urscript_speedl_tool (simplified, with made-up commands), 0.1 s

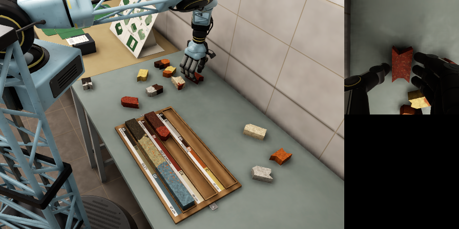R 150 843 1217, -1 100 0, -72 -1 -70, 48, tips 0 -37 176, 30 34 178, 0 34 178, -30 35 178. Base. Camera 889, 3 69 73, 100 -4 0

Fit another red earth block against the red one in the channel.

speedl(in_tool([0.001, 0.000, 0.035, 0.00, 0.00, 0.00]), a=5)
rq_move(185)
set_thumb([0.000, -0.014, -0.004])
set_index([0.000, 0.026, 0.001])
set_middle([0.000, 0.019, 0.000])
set_ring([0.000, 0.027, 0.001])
set_base([0.000, 0.000, 0.00])
